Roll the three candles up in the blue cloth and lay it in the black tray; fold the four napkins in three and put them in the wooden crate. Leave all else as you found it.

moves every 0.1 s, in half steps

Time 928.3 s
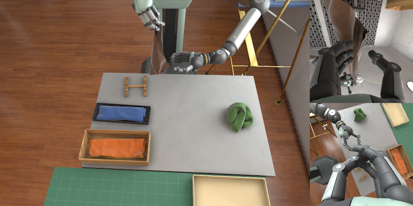C558 R497664454551579465461485409000t500498644i523492643m500511649r477495643e423639535 L515719449401500485515500401033t500526645i523475646m500475647r477475647e631688520

L472498498500504500500
L472496500500504500500
L476498500500504500500i500501500m500501500r500501500
L482498499
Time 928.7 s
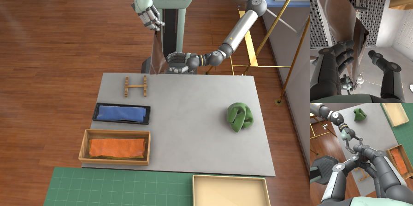C558 R497664454551579465461485409000t500498644i523492643m500511649r477495643e423639535 L510719449401500488512501401033t500526645i523475646m500475647r477476647e626689517

L488498501500502500500
L494498500
hold
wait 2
Lt500497500i500503500m500504500r500503500
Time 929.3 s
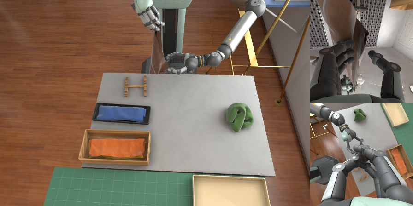C558 R497664454551579465461485409000t500498644i523492643m500511649r477495643e423639535 L509719448401500489511501401032t500526645i523476646m500476647r477476646e625689516

Lt500495500i500504500m500505500r500505500
L498498502i500504500m500505500
Lt500495500i500504500m500505500r500505500
Lt500495500i500504500m500505500r500505500
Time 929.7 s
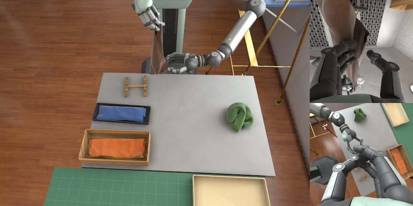C558 R497664454551579465461485409000t500498644i523492643m500511649r477495643e423639535 L509719448401500489511501401022t500521645i523480646m500481647r477481646e625689516

Lt500495500i500504500m500505500r500505500
Lt500495500i500504500m500505500r500505500
Lt500495500i500504500m500505500r500505500
Lt500495500i500504500m500505500r500505500
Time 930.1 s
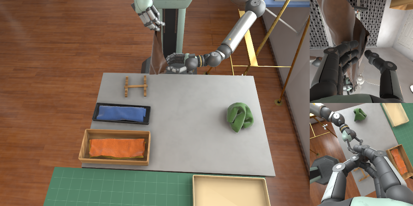C558 R497664454551579465461485409000t500498644i523492643m500511649r477495643e423639535 L509719448401500489511501401011t500516645i523485646m500487647r477487647e625689516

Lt500495500i500504500m500505500r500505500
Lt500495500i500504500m500506500r500505500
Lt500495500i500504500m500506500r500505500
Lt500495500i500505500m500506500r500505500
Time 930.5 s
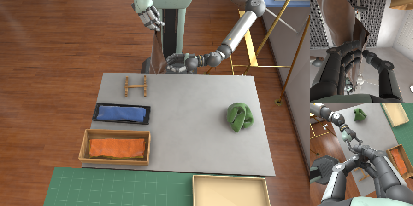C558 R497664454551579465461485409000t500498644i523492643m500511649r477495643e423639535 L509719448401500489511501401001t500511645i523489646m500492647r477492647e625689516

Lt500495500i500505500m500506500r500505500
Lt500494500i500505500m500506499r500505500
Lt500493499i500505500r500505500
Lt500498499i500505500m500504498
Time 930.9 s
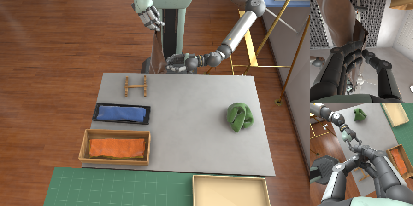C558 R497664454551579465461485409000t500498644i523492643m500511649r477495643e423639535 L509719448401500489511501401000t500509646i523495647m500493649r477498647e625689516

Li500505500
Lt500491496i500502499m500509496r500503498
Lt500484493i500504497m500512495r500505497
Lt500480490i500505496m500514494r500508496
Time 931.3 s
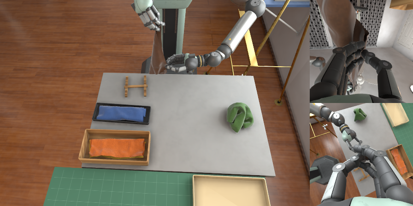C558 R497664454551579465461485409000t500498644i523492643m500511649r477495643e423639535 L509719448401500489511501401000t500508646i523499645m500493649r477501646e625689516

Lr500506497
hold
Li500501500
L498498502
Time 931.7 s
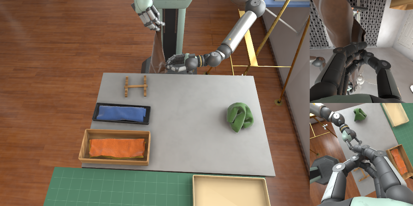C558 R497664454551579465461485409000t500498644i523492643m500511649r477495643e423639535 L509719448401500489511501401000t500505645i523503643m500492649r477507643e625689516

hold
L498498500
hold
L498498502
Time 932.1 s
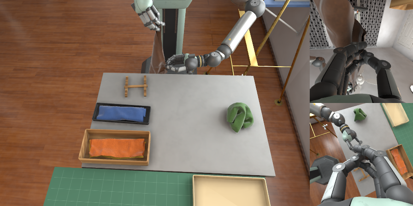C558 R497664454551579465461485409000t500498644i523492643m500511649r477495643e423639535 L508719448401500489511501401000t500505645i523503643m500492649r477507643e624689516

L498498502
hold
hold
hold
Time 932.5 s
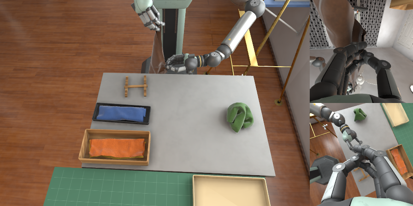C558 R497664454551579465461485409000t500498644i523492643m500511649r477495643e423639535 L508719448401500489511501401000t500505645i523503643m500492649r477507643e624689515

hold
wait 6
R500500504498496502500 L502498502498500498500
R498500506494492504500 L506496504498500496500
R497502508491486509500 L513494507497500492500
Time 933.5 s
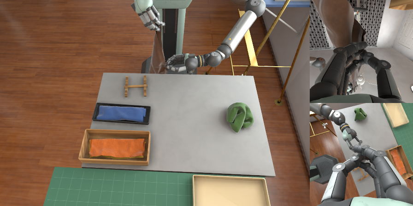C558 R497665454550579465464482408000t500498644i523492643m500511649r477495643e423639535 L509719448401501489511500401000t500505645i523503643m500492649r477507643e625688516

R495502508487480511500 L515494509497500490500
R495502508485476513500e499488510 L517494507497500490500e506474506
R495504508485476513500e499482516 L519494507497500490500e507472508
R495506510485474515500e499486514 L521492509497500488500
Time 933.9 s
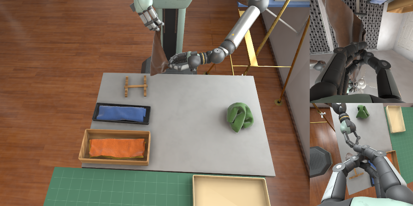C558 R496665455549580465479472406000t500498644i523492643m500511649r477495643e421636538 L512718449401507488511497401000t500505645i523503643m500492649r477507643e628683518

R495506510485474515500 L521494509497500488500
R495504510485474513500 L519492509497500490500t500485492
R495506508485474513500 L519494507497498488500
R495506508485474515500 L517492507497500488500
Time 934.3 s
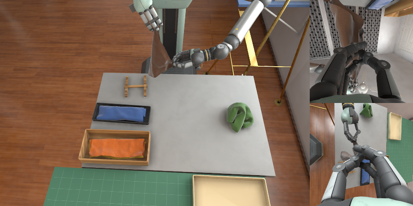C558 R495667457547581465504459409000t500498644i523492643m500511649r477495643e420635540 L517717450402516487512494401000t500503644i523503643m500490650r477507643e631677521

R495504510483472515500 L519490509497500488500
R497504510485472515500 L519492509497500488500
R495506508485474515500 L517490509497500490500
R497508508485474513500 L517490509497500490500e511490511
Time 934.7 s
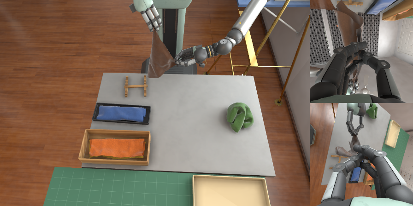C558 R494669458545582465527450418000t500498644i523492643m500511649r477495643e420634542 L521716452404524487511491401000t500502644i523503643m500490650r477507643e633672524

R495508508485474513500 L519492509497500488500e513494513
R495506508485472515500 L519490509497500488500e511490513
R497504508487472515500 L517490509497498488500e509488511
R499506508487472515500 L517490509497498488500e509488511
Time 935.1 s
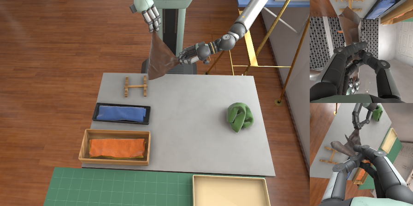C558 R493670460543583465548446431000t500498644i523492643m500511649r477495643e419633543 L525714453406532486511488401000t500502644i523503643m500490650r477507643e636670527

R499508508485472515500 L515490509497500488500e507490510
R497508508485472513500 L515490509499500488500
R495508508487474513500 L517488509497500488500
R495508510487474515500 L517488509497500490500
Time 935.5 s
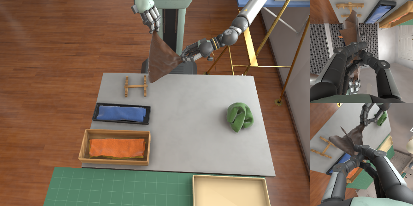C558 R493672461541584465567446449000t500498644i523492643m500511649r477495643e418632545 L529713455409539485510485402000t500502644i523503643m500490650r477507643e638666530

R499508510487472515500 L517490509497500490500
R499506508487472515500 L515490509497500488500
R498508506487472515500 L515490507497500488500
R499508508487472513500 L513490509497500488500e502490506
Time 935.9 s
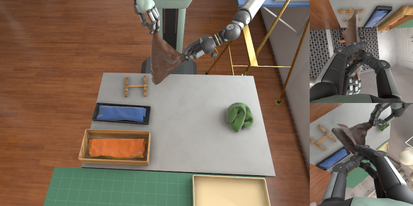C558 R493674462539585465581450470000t500498644i523492643m500511649r477495643e419631546 L532711456413546484509482402000t500502644i523503643m500490650r477507643e639662533

R499506508489474513500 L513490509497500488500e504496506
R496504506493484509500 L508492505
hold
hold
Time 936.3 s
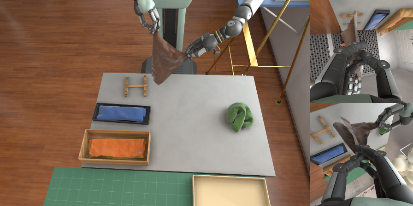C558 R493676463538586465587454483000t500498644i523492643m500511649r477495643e418630546 L534710457415550483508480402000t500502644i523503643m500490650r477507643e640662534

L498498502
hold
hold
hold
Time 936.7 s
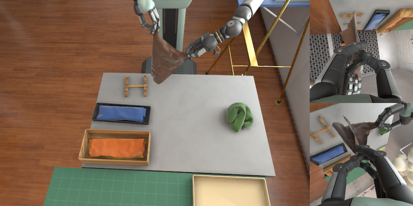C558 R493676463538586465587454483000t500498644i523492643m500511649r477495643e418630546 L534710457415550483508480402000t500502644i523503643m500490650r477507643e640662534

R498502502494488506500 L504494506500498496500
R498506504489474513500 L511490507499498490500
R499508508487470515500 L513486509499498488500
R499508508489472515500 L513488511497500488500
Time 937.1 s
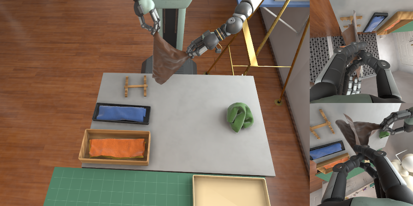C558 R493677463537586465592461499000t500498644i523492643m500511650r477495643e419630547 L536709458418555482508480402000t500502644i523503643m500490650r477507643e640659536

R498508506489472515500 L513490511497500490500
R500508506489470515500 L515488509497500490500
R501510508487470515500 L515488509497500488500e498492504
R499508508487472513500 L513488509497500488500e498494502
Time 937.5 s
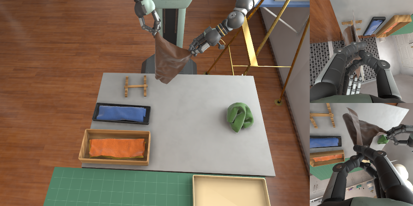C558 R493679464534587465593472523000t500498644i523492643m500511650r477495643e419629548 L540707459423561481506477403000t500502644i523503643m500490650r477507643e641656538

R499508508489472513500 L511488509497498488500e496490502
R501508508489472515500 L511486509497500488500
R501510508489472515500e510490505 L513488511497500488500
R503510508491470515500 L513488511497500488500
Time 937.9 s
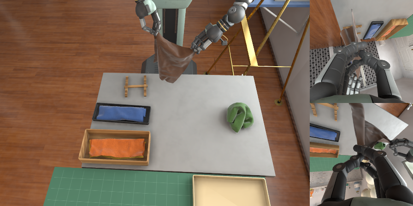C558 R493682465533588465589485544000t500498644i523492643m500511650r477495643e420627549 L543705461428567479504474403000t500502644i523503643m500490650r477507643e641654540

R501510508491470515500 L511486509497500488500
R501508508489472513500 L511486509497500488500
R501510508489472513500 L511488509499498488500
R503510508489470515500 L511486509497498488500
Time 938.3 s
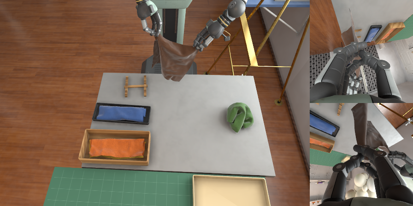C558 R493684466531588465579496561000t500498643i523492643m500511650r477495643e421626550 L545703462434571478502472404000t500502644i523503643m500490650r477507643e640650542

R505510508491470515500 L511486509497500490500
R505510508491472515500 L511486509497500490500
R503512508491472515500 L511486509497500488500
R503510508491470515500 L509486511497500488500
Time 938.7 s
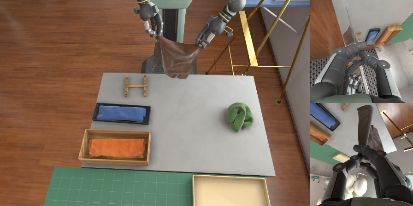C558 R495687468528589465561511578000t500498643i523492643m500511650r477495643e423625550 L549700464440577476500470405000t500502644i523503643m500490650r477507643e639646544

R503510508491470513500e510490503 L509486511497500488500
R503510508491470513500 L509486509497500488500
R505512510491470515500 L509486509497500488500e490490497
R505512508491472515500 L509488509499500488500e492494495
